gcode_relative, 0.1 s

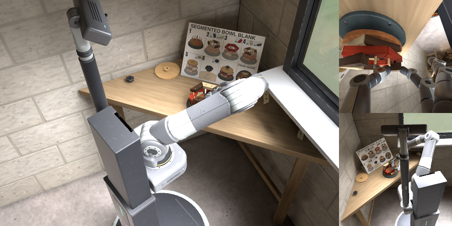R 461 137 107, -46 67 -58, -85 -52 7, 21, tips 0 -24 175, 30 93 176, 0 21 178, -30 93 177. Base. Camera -348 -732 1355, 37 55 -75, 79 -61 -6

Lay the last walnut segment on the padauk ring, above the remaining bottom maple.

G91 G1 X-0.2 Y0.3 Z-3.3 A0.0 B0.0 C0.0 S6.0
M100 (thumb) 0.0 -1.5 0.3
M100 (index) 0.0 0.9 0.1
M100 (middle) 0.0 2.5 1.1
